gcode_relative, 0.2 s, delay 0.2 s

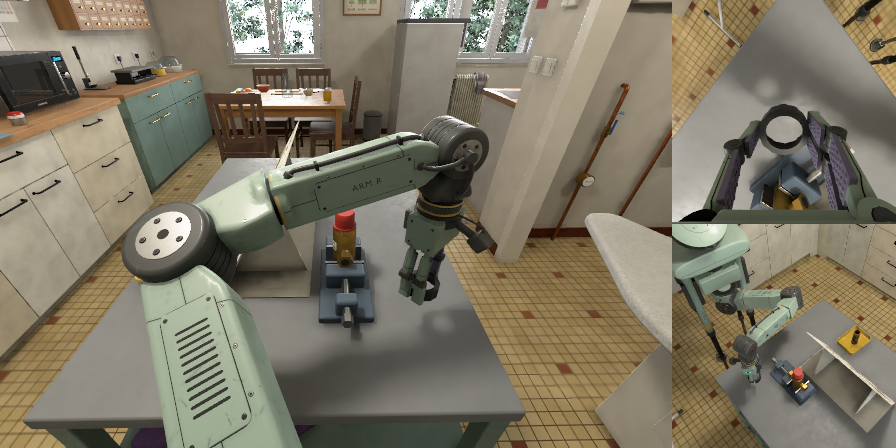R 650 -92 108, 0 0 -100, -79 62 0, 57. Base. Camera 244 11 488, 83 11 -55, 13 -99 0

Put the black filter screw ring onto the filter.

G91 G1 X19.2 Y25.5 Z30.3 A0.1 B-0.1 C16.0 S46.4
